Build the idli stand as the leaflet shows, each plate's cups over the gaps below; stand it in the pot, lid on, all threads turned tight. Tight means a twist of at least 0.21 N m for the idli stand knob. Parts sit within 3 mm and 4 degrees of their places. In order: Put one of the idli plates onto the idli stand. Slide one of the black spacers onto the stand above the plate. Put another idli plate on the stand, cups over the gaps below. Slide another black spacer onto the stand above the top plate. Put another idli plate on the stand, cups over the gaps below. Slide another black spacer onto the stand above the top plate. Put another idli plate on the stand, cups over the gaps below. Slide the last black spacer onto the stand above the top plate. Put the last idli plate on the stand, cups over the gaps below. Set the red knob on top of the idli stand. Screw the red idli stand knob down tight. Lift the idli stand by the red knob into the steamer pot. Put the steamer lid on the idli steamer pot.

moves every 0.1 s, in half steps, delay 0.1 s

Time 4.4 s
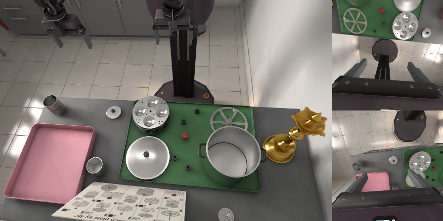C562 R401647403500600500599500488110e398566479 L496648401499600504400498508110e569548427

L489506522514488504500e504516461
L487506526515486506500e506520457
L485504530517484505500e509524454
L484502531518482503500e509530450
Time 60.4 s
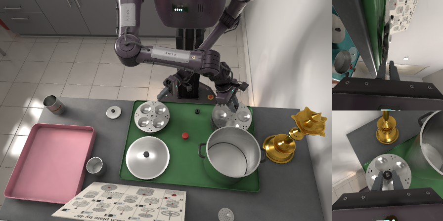C562 R560710361543587474447500415023e457640388 L471740398434500425500400500008e567687481

hold
L501500502
hold
hold
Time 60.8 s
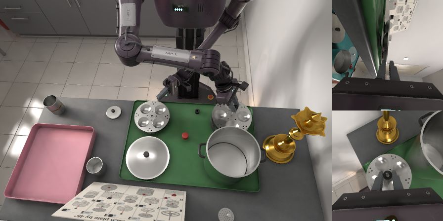C562 R560710361543587474447500415023e457640388 L471740398433500425500400500008e567687481

L500500500
L503500500
L501500502
hold
hold
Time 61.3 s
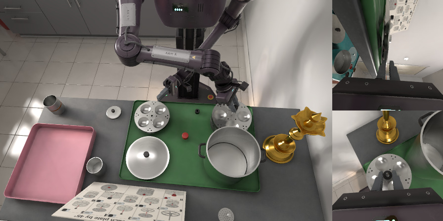C562 R560710361543587474447500415023e457640388 L471740397433500425500400500008e567687481

hold
R500506503 L496500495
R501512502 L490498490
R501516502 L487498487
R498518501 L487500487
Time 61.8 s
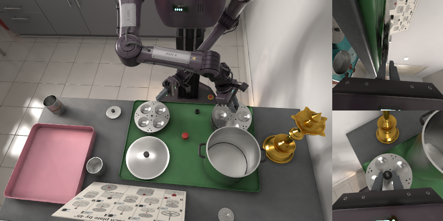C562 R560712361542587474447500415023e457641388 L469740395433500425500400500008e565687479

R498528501 L488500489
R500538503 L490498490
R500544503 L491500492
R500544503 L491500492
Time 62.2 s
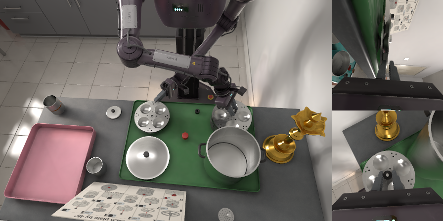C562 R560720361542587474447500415023e457644389 L467740393433500425500400500008e563688477

R500534503 L490498490
R500522503 L491498492
R500510503 L495500497
hold
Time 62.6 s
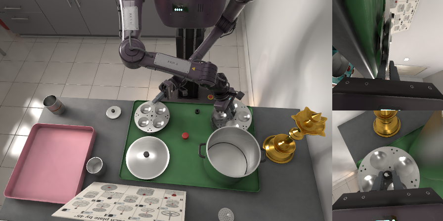C562 R560726361543587474447500415023e458646390 L465740391434500425500400500008e562688476

hold
R501500502500498500513 L501498502500500500492
hold
hold
hold
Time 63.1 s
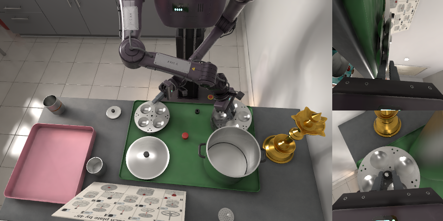C562 R560726361543587474448500415023e458646390 L465740391434500425500400500008e562689476

hold
hold
R500494503 L500494503
R495478504 L500478503
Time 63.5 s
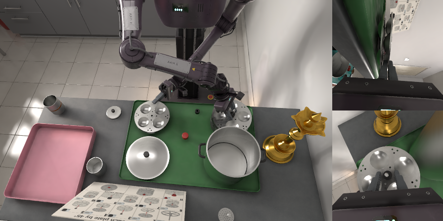C562 R560726361543587474448500415036e458646390 L465740391434500425500400500002e562688476

R491458507500502500514 L501462502
R489434512 L513454500
R492416512498504501500 L528450500e534492524
R503414508498508501500 L553450499e551490526
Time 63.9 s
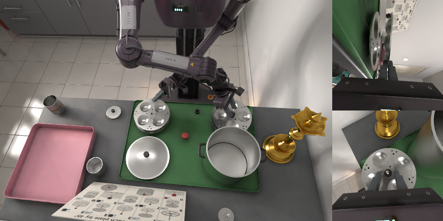C562 R558715363543586473447500415048e455641388 L467732391433501425500400500002e567687481

R514422504501510502500 L576452499e562484530
R517440505501508502500 L587452497e569478529
R514458504500506500500 L592450496e570474526
R505478503 L593450495e570470524
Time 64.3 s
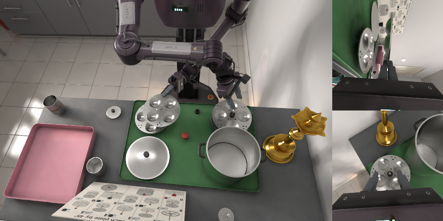C562 R560700364540587471442500419050e458636387 L484722390433501426500400500002e582682488

L593454495e569468522
L593458495e568464518
L595462491e564462513
L597466490e562460510
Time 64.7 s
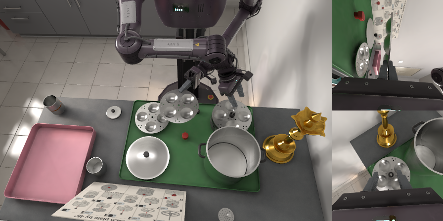C562 R561698364540587471441500419050e459635387 L503713389433501426500400499002e593676492

L599474490e559460507
L600480487e555460502
L600486484e550460499
L600490484e544462498
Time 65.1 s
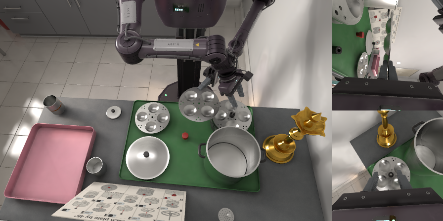C562 R561698364540587471441500419050e459635387 L528707386433500426500400500002e610664493

L602496483e537468496
L599498483e532472495
L593500485e526476494
L577502487e518484493
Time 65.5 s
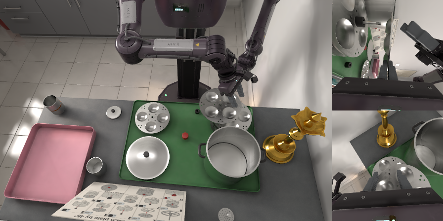C562 R561698364540587471441500419050e458635387 L548706383433500426500400500002e616658493

L557506491e511494494
L529514495e504506492
L510522500e500512490
L501514502
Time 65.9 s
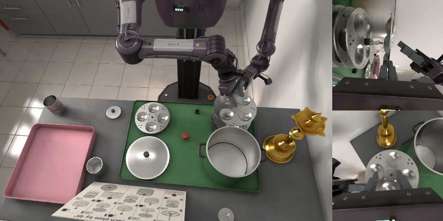C562 R561698364540587471441500419050e458635387 L561709380433500425500400500002e619656491

L497504502
hold
R500498503
hold
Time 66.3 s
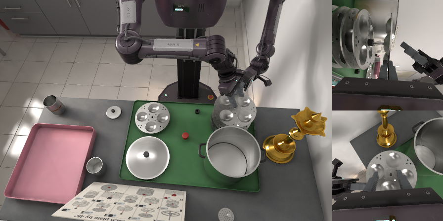C562 R561698364540587471441500419050e458635387 L561710380433500425500400500002e619657491

hold
hold
L498496504
hold
hold
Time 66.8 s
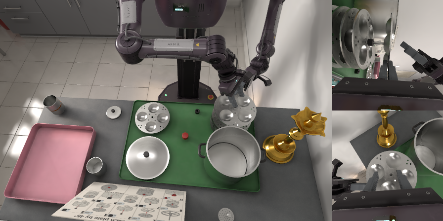C562 R561698364540587471441500419050e458635387 L561710380433500425500400500002e619657491

hold
R479508512500506500495 L498504501
R461518521500512500500 L497508500
R442528531500516500500 L496508501
R427536537500520500500 L497508502
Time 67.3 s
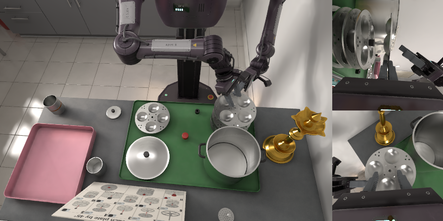C562 R557700366539587469437500422050e455637387 L561711380434500425500400500002e619657491

R420542541500524500500 L497510502
R418542542500526500500 L498508501
R418546542498524501500 L500504503
R418548542498524501500
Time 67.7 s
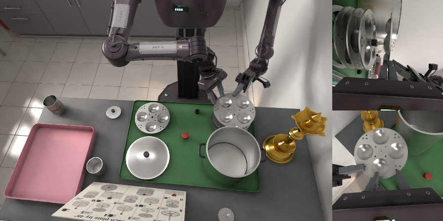C562 R538710375532587462423500436045e440644392 L561714380434500425500400500002e618659490

R422554540500524500500
R429560533500522500500 L498498501
R449568520500516500500
R471572508500508500500
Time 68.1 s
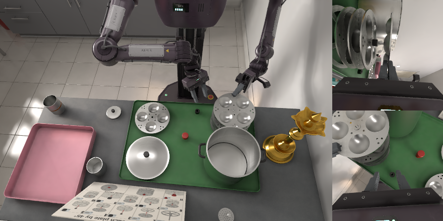C562 R522723382525586457413500450045e429650398 L561714380433500425500400500002e618659490

R489560499500504500500
R499540496
R500518497
R498504501
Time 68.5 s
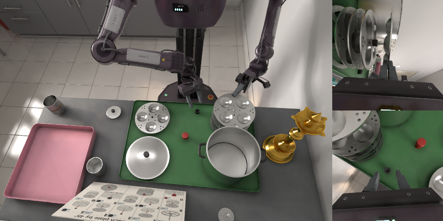C562 R520734382524587456412500452045e428651399 L561714380434500425500400500002e618659490

hold
hold
R502516499 L498512501
R505534493 L498526501
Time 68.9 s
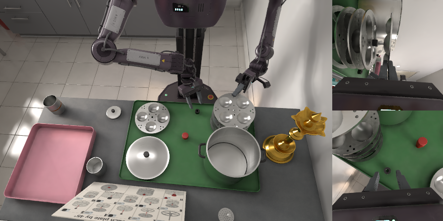C562 R520735382524587456412500452045e428651399 L561714380433500425500400500002e618659490

R505538491 L498528501
R504534492 L498522501
R503530495 L498520504
R502524496 L498516504
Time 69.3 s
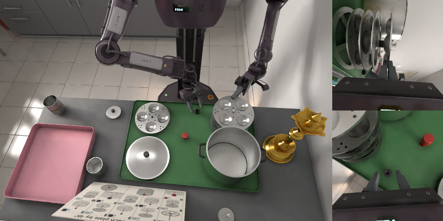C562 R521743380524587456412500452045e431653398 L561720380433500425500400500002e617662487

R500514497
L498500501
hold
R498498501500500500467 L497498502500500500510
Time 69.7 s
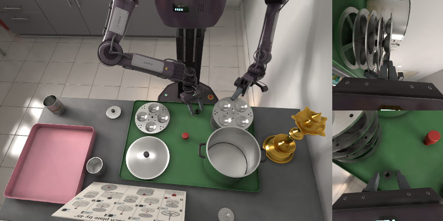C562 R522747379524587456412500452045e433653398 L561722380433500425500400500002e617663487

R498498501 L497498502500500500509
hold
hold
hold
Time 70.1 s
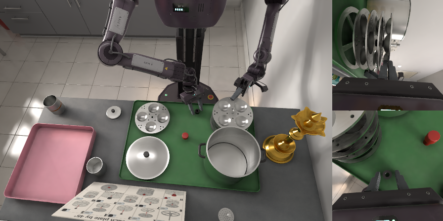C562 R522747379524587456412500452025e433653398 L561722380434500425500400500011e617663487

hold
R498494501 L501498504
R498478501 L512498516
R501458502500498500500 L525498531
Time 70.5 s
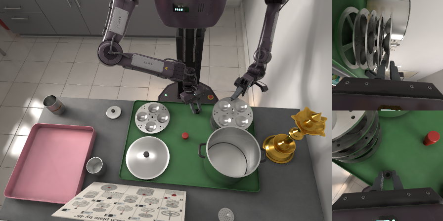C562 R522745379524587456412500452023e432653398 L562722381433500425500400500011e617662487

R509442498500496500500 L528500542500500500503
R517430492500494500500 L523500545
R528424488500488500500 L500502551499498498500
R542420482500482500500 L468504553499498498497
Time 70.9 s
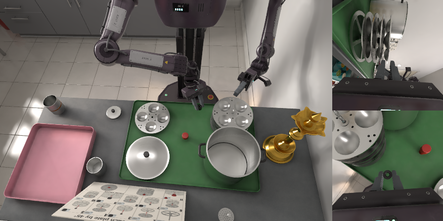C562 R525732377526587457414500449023e431651397 L567722389434500425500400500014e618658491

R554424475500478500500 L432510539498496501500
R564434472500474500500 L408516522498494501500e467526511
R572444468500472500500 L398518513500494500500
R577452465500470500500 L396520511502494499500
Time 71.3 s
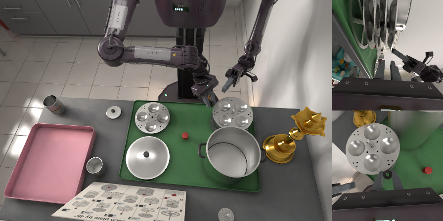C562 R538717371533587463425500434023e438645392 L551725397436499423500400501011e613659495

R578456466500468500500 L396520511502494499500
R575460469499470498500 L396518511500494500500
R561468474499476498500 L395518510500494500500
R546482481499480498500 L395520510500494500500
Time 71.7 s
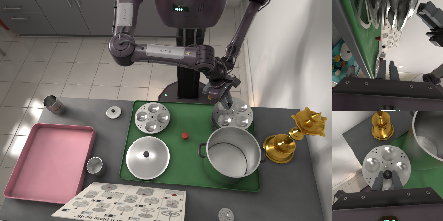C562 R555708364540587471442500419023e451639388 L528730398441500420500400500008e601668496

R525502490 L396520511500496500500
R508518497500496500500 L396520511502496499500
R498516501 L403518510502494499500
L412516509500494500500
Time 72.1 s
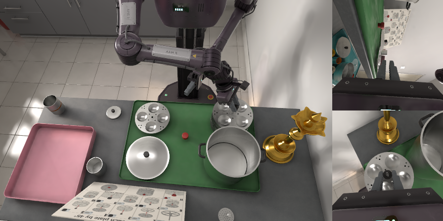C562 R560709361542587474448500415023e457638387 L505734400444500417500400500008e586676495

L434512507
L455508505500498500500
L478504505
hold
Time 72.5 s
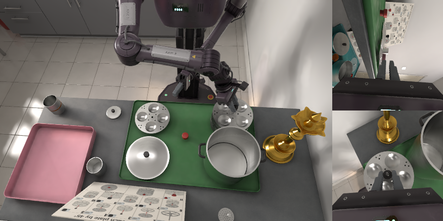C562 R560710362543587474448500415023e457638387 L492737400447499415500400501008e574679492

hold
hold
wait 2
L501500502
hold
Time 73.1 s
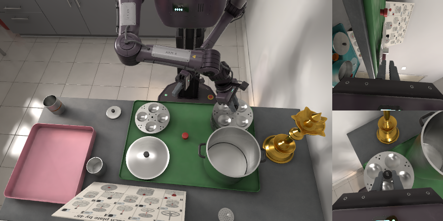C562 R560710362542587474448500415023e457638387 L492737401447500415500400500008e574680492

hold
hold
R500506503
R498514501
R498516501
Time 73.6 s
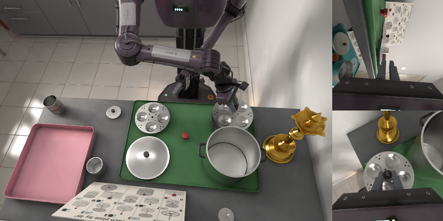C562 R560710362542587474448500415023e457639387 L492737401447500416500400500008e574680492

R498516501
R500526503
R500534503
R500530503
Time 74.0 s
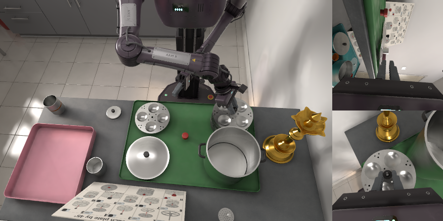C562 R559715362542587474448500415023e457641388 L492737401447500416500400500008e574680492

R498520501500500500513
R498510501
R500502503
hold
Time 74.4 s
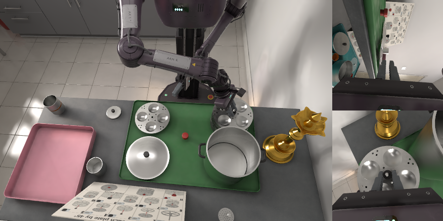C562 R560720361542587474448500415023e457643389 L492737400447500416500400500008e574680492

hold
hold
R500494503
R495476504
R488454507500502500500
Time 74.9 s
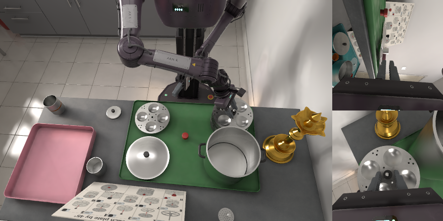C562 R559719362542587474448500415036e457642388 L492737400447500416500400500008e574680492

R469438509500508500500
R451434509501516502500
R437456504502526503500
R429484498502534503500
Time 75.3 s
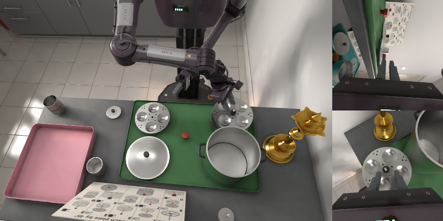C562 R552706363540587471441500420036e449637388 L492737401446499416500400500008e574680492

R425498496502536503500
R425498496504536505500
R426498497504536505500
R426500497502538503500
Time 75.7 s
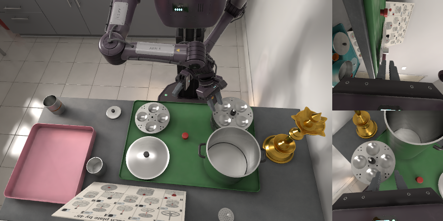C562 R537706362530589465423500436036e443638389 L492737400446500416500400500008e574680492

R421502497504538502500e467482506
R416504498505536503473e464464503
R412506496505536503500e464450503
R409510498505536503500e461448506
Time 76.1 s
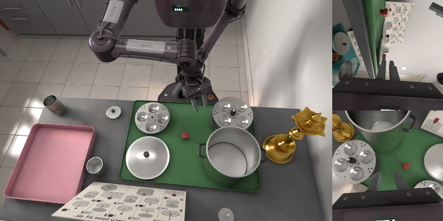C562 R517706361516590460407500463036e432631390 L492737401446500416500400500008e574680492

R402514499507536502500e453460515
R399516499507536502500
R398518500508536501500
R395522500508536501500
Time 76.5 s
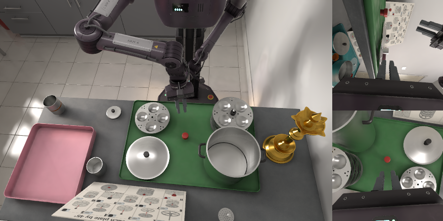C562 R498709360505592461401500487010e424626393 L492737401446500416500400500008e574680492

R395522500508534501500
R396522501508534501500
R398522500507534499500
R398522500507534499500
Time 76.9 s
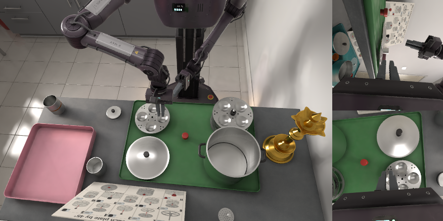C562 R472715359495595468401500517007e408628405 L492737401446500416500400500008e574680492

R398526500507532499500e458498544
R405534499506530498500
R429552501504524499500
R456566502503516500500
